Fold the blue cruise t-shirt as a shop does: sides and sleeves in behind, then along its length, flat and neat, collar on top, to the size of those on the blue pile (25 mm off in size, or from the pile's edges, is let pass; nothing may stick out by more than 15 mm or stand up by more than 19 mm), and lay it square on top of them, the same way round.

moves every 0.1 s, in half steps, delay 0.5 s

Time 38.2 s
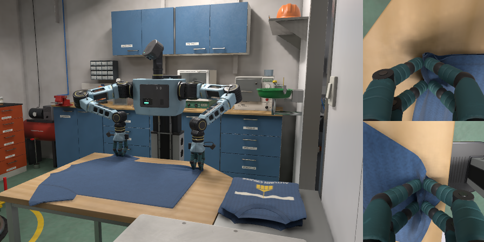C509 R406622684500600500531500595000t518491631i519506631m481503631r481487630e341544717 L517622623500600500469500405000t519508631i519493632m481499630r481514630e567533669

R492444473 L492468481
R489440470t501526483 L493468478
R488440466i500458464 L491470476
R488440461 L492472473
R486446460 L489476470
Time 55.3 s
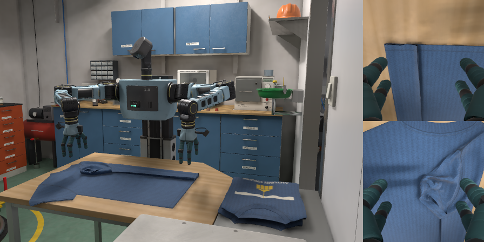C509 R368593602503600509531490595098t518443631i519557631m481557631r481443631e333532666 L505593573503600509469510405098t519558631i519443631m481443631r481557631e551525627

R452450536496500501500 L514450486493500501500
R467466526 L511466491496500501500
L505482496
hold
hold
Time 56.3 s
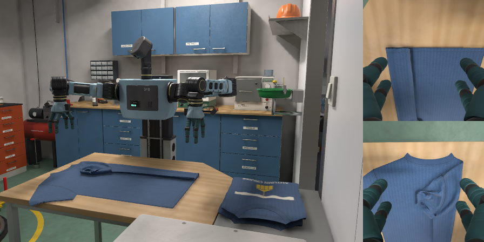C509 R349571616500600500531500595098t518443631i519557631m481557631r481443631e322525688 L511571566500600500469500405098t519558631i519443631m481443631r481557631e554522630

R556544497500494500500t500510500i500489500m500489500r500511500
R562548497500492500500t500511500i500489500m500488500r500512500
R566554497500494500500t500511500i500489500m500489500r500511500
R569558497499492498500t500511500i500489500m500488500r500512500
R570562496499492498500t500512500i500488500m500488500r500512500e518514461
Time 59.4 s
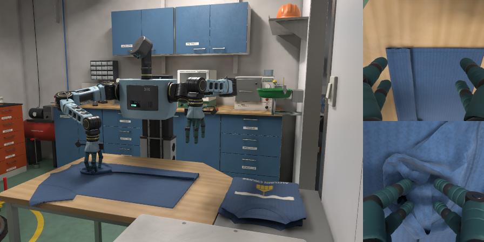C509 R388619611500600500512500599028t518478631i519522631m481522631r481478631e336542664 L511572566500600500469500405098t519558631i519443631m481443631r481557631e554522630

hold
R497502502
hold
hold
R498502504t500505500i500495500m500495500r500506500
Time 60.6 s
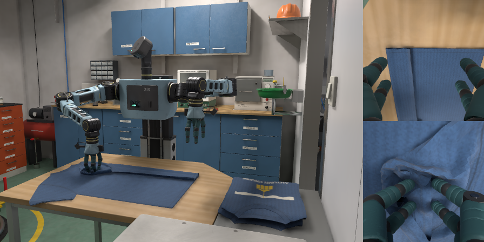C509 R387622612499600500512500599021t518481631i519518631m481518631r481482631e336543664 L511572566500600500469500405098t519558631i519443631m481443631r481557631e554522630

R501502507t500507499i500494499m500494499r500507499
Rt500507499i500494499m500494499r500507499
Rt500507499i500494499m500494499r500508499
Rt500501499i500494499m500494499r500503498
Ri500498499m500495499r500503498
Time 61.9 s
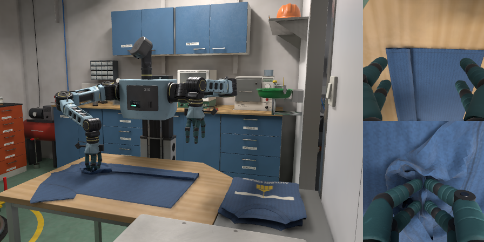C509 R387622613499600500512500599000t518492632i519508632m481507632r481490633e336542664 L511572566500600500469500405098t519558631i519443631m481443631r481557631e554522630

R498488497503498498500
R497478492505496496500
R494472487505496496500
R494468482506494498500
R493470478506492498500
R492474473509490498500
R489478470509488495500
R488484469509486495500
R487488467509486495500
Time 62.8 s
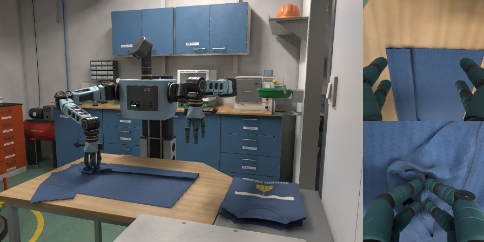C509 R387619612501600502510498599000t518492632i519509632m481507632r481491632e336541664 L511572566500600500469500405098t519558631i519443631m481443631r481557631e554522630

R489490470509488495500
R490492475508490497500
R495494484
R497498492502496499500
hold
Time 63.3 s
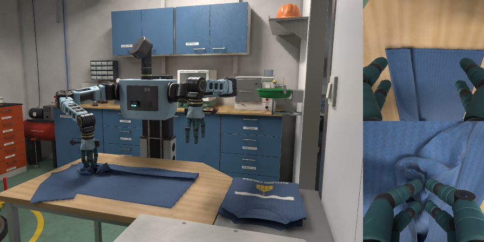C509 R385614606503600508503492600000t518492632i519509632m481508632r481491632e338540661 L511572566500600500469500405098t519558631i519443631m481443631r481557631e554522630

hold
hold
hold
hold
R497498502
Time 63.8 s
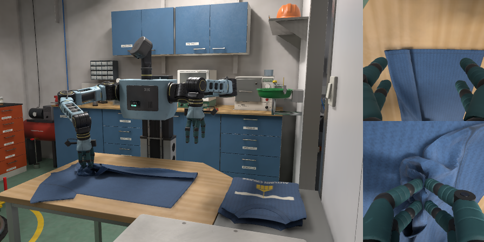C509 R383613601504599513497487599000t518492632i519509632m481508632r481491632e342540657 L511572566500600500469500405098t519558631i519443631m481443631r481557631e554522630

R496500501
hold
hold
hold
hold
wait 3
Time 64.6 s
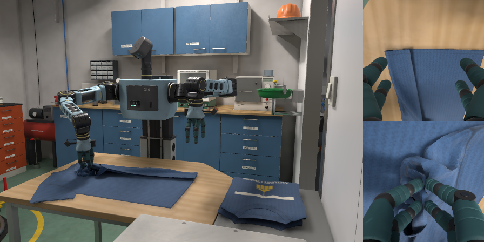C509 R383613601505599513496487599000t518492632i519509632m481508632r481491632e342540657 L511572566500600500469500405098t519558631i519443631m481443631r481557631e554522630

hold
R501488514498502501500
R505478526
R510468538497504502500
R513462546497506502500
R514458553496508501500
R516456559496508501500
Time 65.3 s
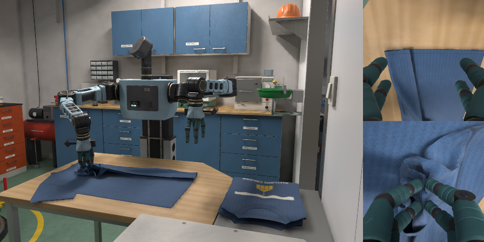C509 R383613601505599513496487599000t518492632i519509632m481508632r481491632e342540657 L511572566500600500469500405098t519558631i519443631m481443631r481557631e554522630

R517456563494510502500
R519458569495510504500
R520462574495510504500
R521464578497510502500
R522470580496510501500e478480527
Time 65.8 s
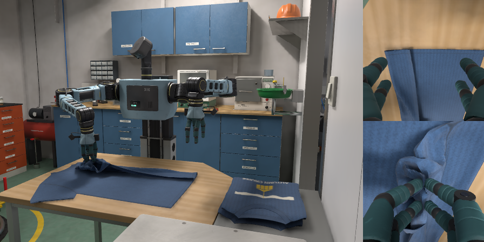C509 R386606609503599510500490599000t518492632i519509632m481508632r481491632e337537661 L511572566500600500469500405098t519558631i519443631m481443631r481557631e554522630

R521476582496510501500
R521482582496510501500
R523488581497508502500
R522490577497508502500
R520494571497508502500
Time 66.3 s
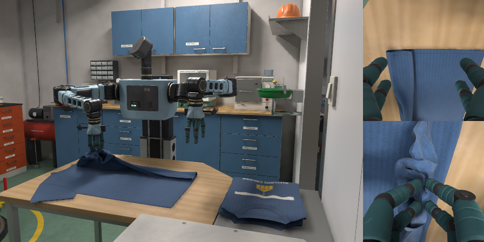C509 R390598622502600505508494600000t518492632i519509632m481508632r481491632e331533668 L511572566500600500469500405098t519558631i519443631m481443631r481557631e554522630

R517496563497508500500
R513496556497506500500
R508498537
R503498520
hold
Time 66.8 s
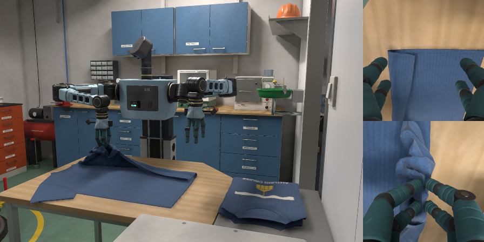C509 R395595638500600501514499599000t518492632i519509632m481508632r481491632e328531674 L511571566500600500469500405098t519558631i519443631m481443631r481557631e554522630

hold
hold
hold
hold
hold
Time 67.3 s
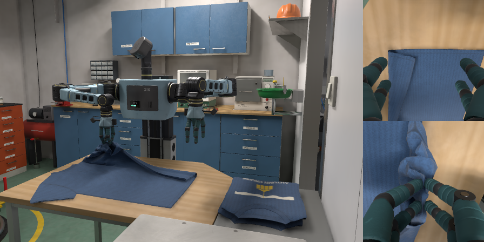C509 R397594646500600499517501598000t518492632i519509632m481508632r481491632e327531676 L511571566500600500469500405098t519558631i519443631m481443631r481557631e554522630

hold
L495506507t500492500i500508500m500508500r500492500
L492516509500502500500t500489500i500511500m500511500r500489500
L488528514500504500500t500489500i500511500m500511500r500489500
L487534516500506500500t500489500i500511500m500511500r500489500
L484540518500508500500t500489500i500511500m500511500r500489500
L483542521500508500500t500489500i500511500m500511500r500489500
L482546522500508500500t500489500i500511500m500511500r500489500
L480548523500508500500t500488500i500512500m500512500r500488500
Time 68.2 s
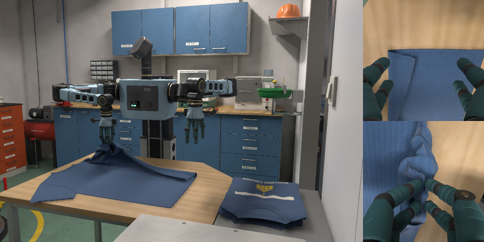C509 R397594646500600500517500599000t518492632i519509632m481508632r481491632e327531676 L511572566500600500469500405086t519551631i519449631m481448631r481551631e554523630

L479550522500510500500t500488500i500512500m500512500r500488500
L479552524500510500500t500494500i500507500m500507500r500493500
L479554524498510501500t500496500i500506500m500506500r500494500
L479554524498510501500t500496499i500506499m500506499r500494499
L479554524498510501500t500490497i500515496m500515496r500485496
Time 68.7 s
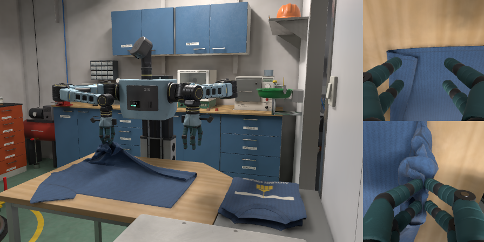C509 R397594646500600500517500599000t518492632i519509632m481508632r481491632e327531676 L508581569500600500464500407053t519534631i519464631m481464632r481536631e554525631

L479554524500510500500t500499500i500501500m500502500r500499500
L479554524500508500500t500503501
L479552522500508500500
L480550520500508500500e491502489
L482546522500508500500i500499500r500501500e491500489
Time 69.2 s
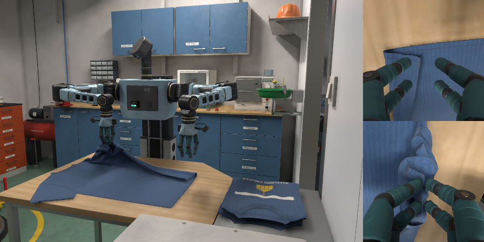C509 R397594646500600500517500599000t518492632i519509632m481508632r481491632e327531676 L504592574500600500458500409030t519522631i519476631m481476631r481523631e555527631

L483542521498508501500m500499500
L484540518498508501500
L487536516
L488530514501506502500
L491518512
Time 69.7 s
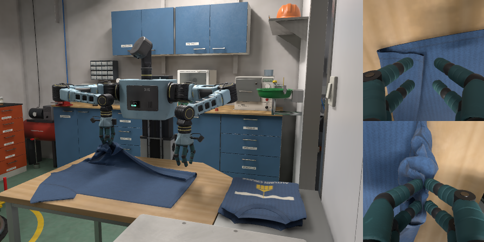C509 R397594646500600500517500599000t518492632i519509632m481508632r481491632e327531676 L500603578501600500452500412028t519522631i519478631m481479631r481522631e554529629

hold
hold
hold
hold
L498510501
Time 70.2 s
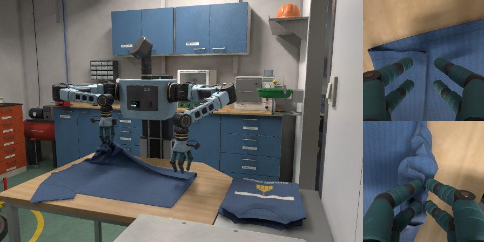C509 R397594646500600500517500599000t518492632i519509632m481508632r481491632e327531676 L497611581500600500448500415028t519522631i519478631m481478631r481522631e552530627

L498520501499498498500
L497534502
L497538502
L497538502500498500500
L498534504
L497522502498498501500
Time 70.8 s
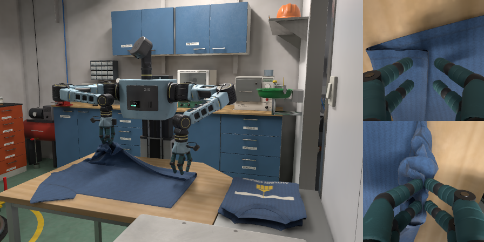C509 R397594646500600500517500599000t518492632i519509632m481508632r481491632e327531676 L496613582500600500447500415028t519522631i519478631m481478631r481522631e552530627

hold
hold
hold
hold
hold
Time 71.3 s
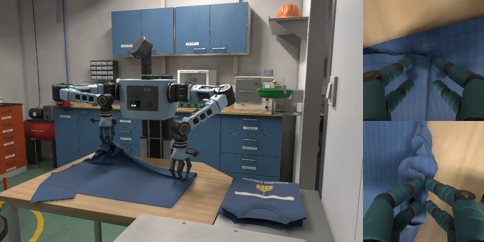C509 R397594646500600500517500599000t518492632i519509632m481508632r481491632e327531676 L495620582500600500448500415028t519522631i519478631m481478631r481522631e550531624

hold
L500500500
hold
Lm500500499
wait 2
Lt500495500i500505500m500504500r500495500
hold
Lt500494500i500505500r500495500
Lt500494500i500505500m500504500r500495500
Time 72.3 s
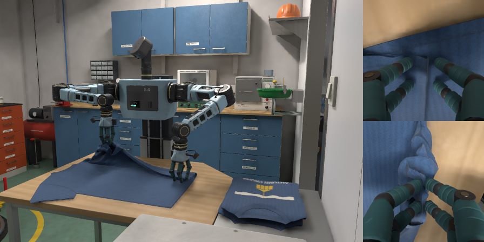C509 R397595646500600500517500599000t518492632i519509632m481508632r481491632e327531676 L495622582500600500449500414028t519522631i519478631m481478631r481522631e549532624

Lt500494500i500505500m500504500r500495500
Lt500494500i500505500m500504500r500495500
Lt500494500i500505500m500504500r500495500
Lt500494500i500505500m500504500r500495500
Lt500494500i500505500m500504500r500495500
Lt500494500i500506500m500504501r500495500
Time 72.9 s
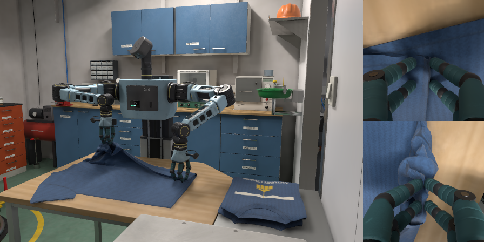C509 R397594646500600500517500599000t518492632i519509632m481508632r481491632e327531676 L495622582500600500449500414015t519514631i519483631m481482631r481516631e549532624

Lt500493499i500506499m500504500r500495499
Li500507499m500505500r500494500
Lt500497499i500503499m500506500
Lm500506500r500494500
Lt500498498m500508499
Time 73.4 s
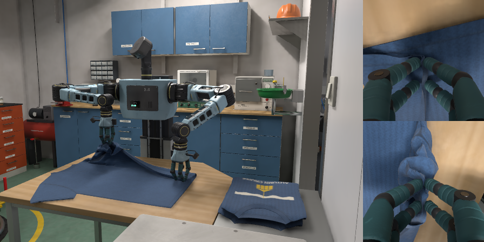C509 R397595646500600500517500599000t518492632i519509632m481508632r481491632e327531676 L495622582500600500449500414002t519507632i519489632m481487631r481509631e549532624

Lt500495498i500505498m500505498r500495498
Lt500490496i500513495m500512494r500488494
Lt500486493i500519491m500519490r500481489
Lt500483491i500524488m500524487r500477486
hold
Lt500484492
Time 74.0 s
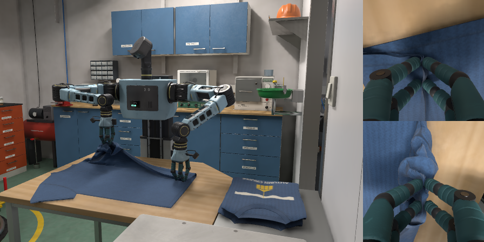C509 R397595646500600500517500599000t518492632i519509632m481508632r481491632e327531676 L495622582500600500449500414001t519506632i519488633m481490633r481506633e549532624

hold
hold
Lr500478487
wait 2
Lt500487493
hold
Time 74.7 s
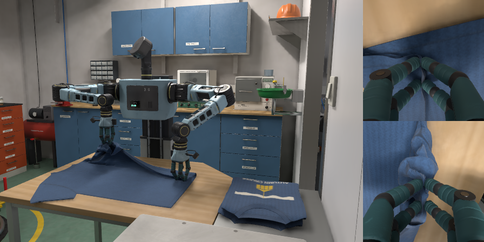C509 R397594646500600500517500599000t518492632i519509632m481508632r481491632e327531676 L495622582500600500448500414000t519503631i519488633m481490633r481505632e549532624

hold
hold
hold
hold
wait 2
R501500502 L506490508500498500500
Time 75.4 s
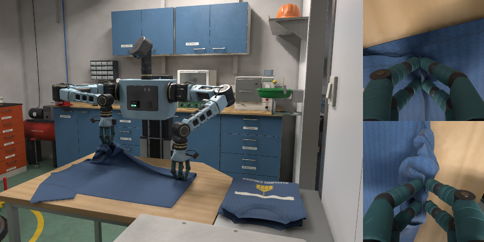C509 R397594646500600500517500599000t518492632i519509632m481508632r481491632e327531676 L495622582500600500449500414000t519502631i519489633m481490633r481505632e549532624

L512478516500496500500
R502502499 L520464525500492500500
R502502499 L523454530500490500500
R502504499 L527450535500490500500
R502504499 L531450539500488500500
R502504499 L533454545502488499500
R502504496 L535456551502486499500
L536462556502486499500
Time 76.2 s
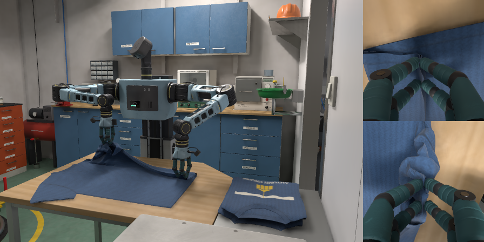C509 R397595646500600500517500599000t518493632i519509632m481508632r481491632e327531676 L497618584500600500451500413000t519501631i519489633m481490633r481505632e552532627

R502504496 L539470559502486499500
L537476557502486499500
R502502499 L534482557502488499500
R502502499 L531486552502488499500e518522568
R502502499 L526488546502490499500
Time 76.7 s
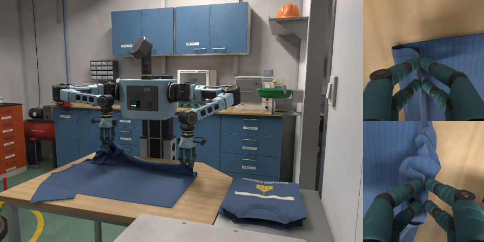C509 R397596645500600500517500599000t518493632i519509632m481508632r481491632e327532675 L504608592500600499459499409000t519501631i519489633m481490633r481505632e560532638

L516492530
hold
hold
hold
hold
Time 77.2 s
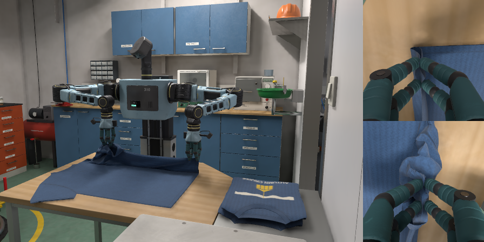C509 R398596644500600500517500599000t518493632i519509632m481508632r481491632e328532674 L511604603500600499467499406000t519501631i519489633m481490633r481505632e566536654

hold
hold
hold
R500500503
hold
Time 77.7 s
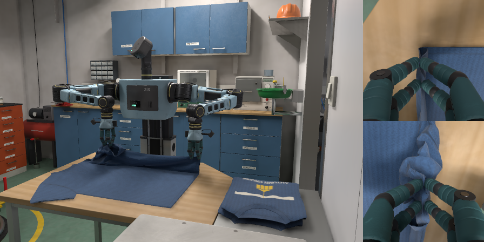C509 R398596644500600500517500599000t518493632i519509632m481508632r481491632e328532674 L513604606500600500469500405000t519501631i519489633m481490633r481505632e567538659

hold
R496498488 L497500492503500500500
R492498473 L494500482504500499500
R485500456 L489502470509500498500
R482502445500498500500 L486504463510500497500
R479506438 L482508458512500496500
R478510433 L483510455513500494500
R476518430498498501500 L483516452513500494500
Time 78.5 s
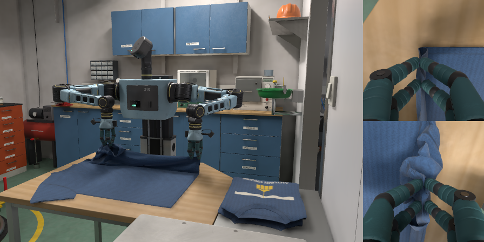C509 R398596643500600500517500599000t518493632i519509632m481508632r481491632e328532674 L513604605500600501469501405000t519501631i519489633m481490633r481505632e567538658

R476526430 L482522451515500496500
R477536432498496501500 L481528454515500496500
R479546438e517510476 L483532455516500495500
R481552446e515516480 L486536463515500493500
R483554455497498500500e513520484 L487538467513500494500
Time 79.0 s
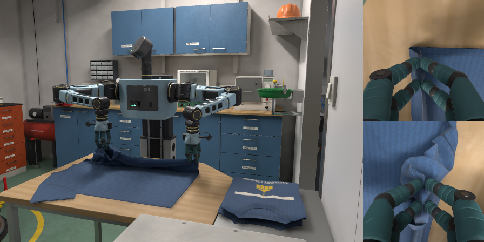C509 R394598631500600501516499599000t518493632i519509632m481508632r481491632e329532671 L510605597503600509469510405000t519502631i519489633m481490633r481505632e563533645

R487552467e511524489 L490536475512500496500
R490550477497498500500e511518489 L492532481512500496500
R494544487e511516489 L493528488512500496500
R495540494498498501500e506516495 L494524492510500497500
R498534497 L495520494509500498500
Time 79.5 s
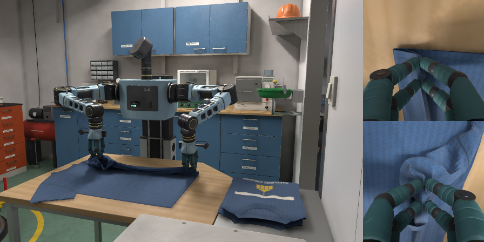C509 R390606618500600501514499599000t518493632i519509632m481508632r481491632e333535667 L507612588507597521470522407000t519502631i519489632m481490633r481505632e554530629

R497528500500498500500 L496516495506500498500
R500518500
R500510503 L498506501502500499500
hold
hold
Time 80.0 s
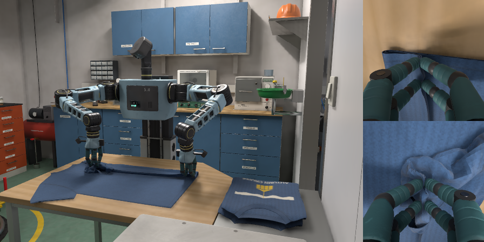C509 R388616613500600500513500599000t518493632i519509632m481508632r481491632e335539664 L505618584510595530470532410000t519502631i519489632m481490633r481505632e545531620

hold
L499500498
L499502493
L499502488
L499504488
hold
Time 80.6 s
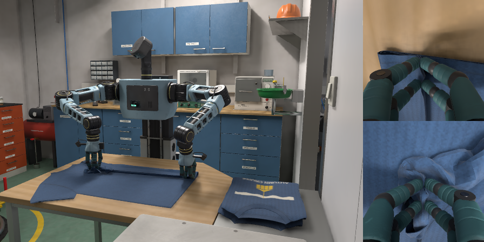C509 R388619613500600500512500599000t518493632i519509632m481508632r481491632e336541664 L505620584510594532471534411000t519502631i519489632m481490633r481505632e543532618

hold
hold
hold
L499498498497500500500t500489494i500521489m500521489r500481489
L498496497494500502500t500499497i500511494m500511494r500493495
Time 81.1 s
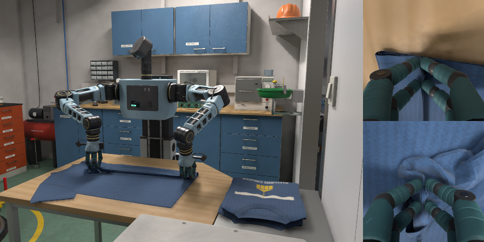C509 R388619613500600500512500599000t518493632i519509632m481508632r481491632e336541664 L505621582510594533471534411000t519502631i519489632m481490633r481505632e541532617

L496494495491500502500t500510500i500499498m500499498r500506499
L496492495491500502500t500513500i500495499m500494499r500511500
L496490495491500502500t500513501i500494500m500493500r500512500
L498488494492500503500t500507500m500494500r500508500
L498486494491500505500t500502500m500498500r500503500
L498484494491500502500
L498488497
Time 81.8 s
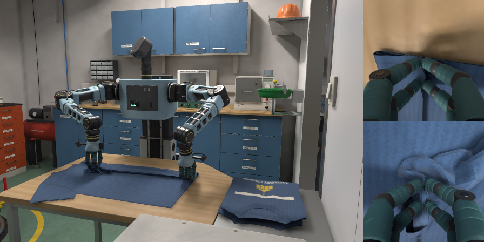C509 R388619613500600500512500599000t518493632i519509632m481508632r481491632e336541664 L504621581510595530471532410000t519506630i519489631m481490632r481506631e541532617

L497492500496500501500
L498498501498500501500
L498498501
hold
hold
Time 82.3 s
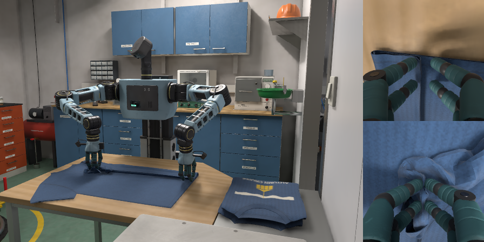C509 R388619613500600500512500599000t518493632i519509632m481508632r481491632e336541664 L504619579508597524470526408017t519517631i519484631m481484631r481517631e544531619

R498498501502500499500 L494486505497500500500
R498498501506500498500 L486472508494500502500
R499498498508500497500 L477458510491500502500
R499500498510500497500 L473452514490500503500
R499500498512500496500 L465450517490500503500e506480508
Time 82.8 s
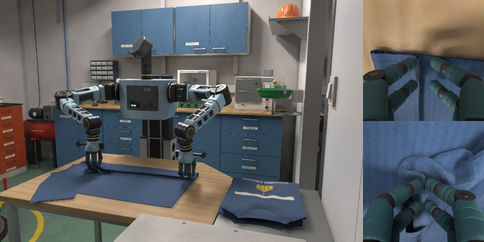C509 R388619613500600500512500599000t518493632i519509632m481508632r481491632e336541664 L504618579507597523470524408017t519517631i519484631m481484631r481517631e544531619

R497500500515500496500 L460452521490500503500
R497498500516500495500 L451454528491500505500
R499498498516500495500 L445458533492500503500
R499498498516500495500 L436464538492500503500
R499500498516500495500 L429470543492500503500
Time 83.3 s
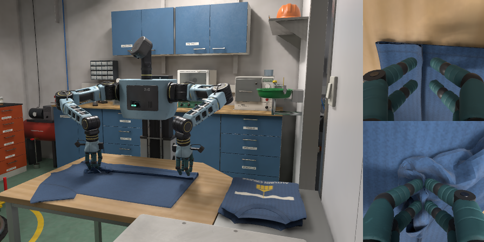C509 R388619613502600505512495599000t518493632i519509632m481508632r481491632e336541663 L500612580506598518470519407017t519517631i519483631m481484631r481517631e546530621

R497500500518500494500 L423476545492500503500
R497500500518500494500 L420480547492500503500
R499498498518500494500 L417484550492500503500
R499498498516500495500m500478488 L414486552492500503500
R499498498516500495500 L411490555494500502500e450482463
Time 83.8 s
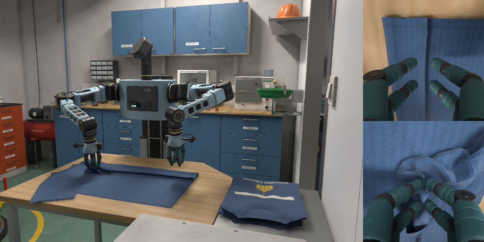C509 R388619612505599516512483598000t518493632i519509632m481508632r481491632e339543661 L490604585504599511469512406017t519517631i519483631m481484631r481517631e547526622

R499498498515500496500 L409492556494500502500e443482460
R500498500515500496500 L408492557495500504500e432482459
R500500500512500496500 L408494557495500504500
R500500500512500496500 L406496556495500504500
R500500500510500497500 L406498556
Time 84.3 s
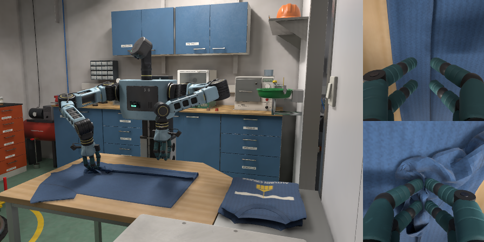C509 R387619612509595529511470595000t518493632i519509632m481508632r481491632e342544658 L473600595502600505469506405017t519517631i519483631m481484631r481517631e542524618

L405500554497500502500
L405500554497500502500
R500498503 L405500554
L405502554e400498482
L407504553
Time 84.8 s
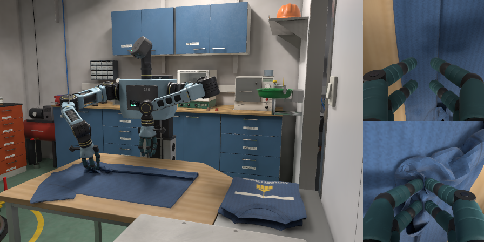C509 R387619611513592538510461591000t518493632i519509632m481508632r481491632e346545655 L454599606501600501469501405017t519517631i519483631m481484631r481517631e528521610

L409506549
L410508548
L413510545
L417514543
L420516540
